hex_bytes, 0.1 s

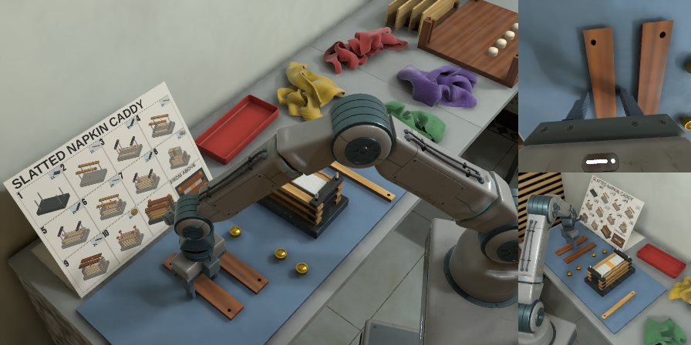R -125 1064 671, -1 100 -1, 66 1 75, 57. Base. Camera 1091, 0 73 68, 100 0 0

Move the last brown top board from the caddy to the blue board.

8008008008008008005EC800800800
